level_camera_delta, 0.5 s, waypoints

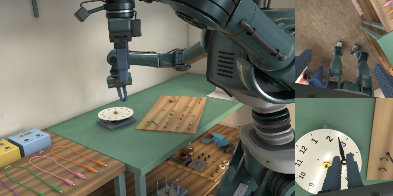R -139 458 1369, 12 99 12, 99 -12 -1, 11. L -63 161 695, 0 100 0, -3 0 100, 110. Base. Camera 571, -2 32 95, 100 5 0

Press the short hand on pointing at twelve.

R454526480496424483489 L500500500500500500500 B500500500
